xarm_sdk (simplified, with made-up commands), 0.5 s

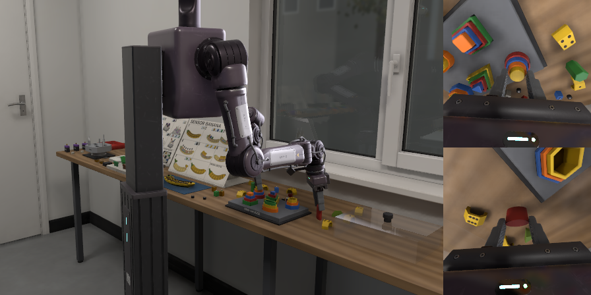R 501 -136 52, 16 -7 -98, 39 92 0, 41. L 395 117 72, 17 -5 -98, 33 94 0, 33. Base. Camera -483 -1344 556, 43 88 -19, 90 -44 1
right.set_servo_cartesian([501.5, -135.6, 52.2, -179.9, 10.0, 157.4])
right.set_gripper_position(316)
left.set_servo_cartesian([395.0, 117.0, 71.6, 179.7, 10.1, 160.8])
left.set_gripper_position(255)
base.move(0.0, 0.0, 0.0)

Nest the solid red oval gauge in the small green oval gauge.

right.set_servo_cartesian([501.3, -135.6, 74.2, -180.0, 10.1, 157.6])
right.set_gripper_position(241)
left.set_servo_cartesian([397.3, 122.3, 85.7, 179.6, 10.2, 161.3])
left.set_gripper_position(269)
base.move(0.0, 0.1, 0.0)
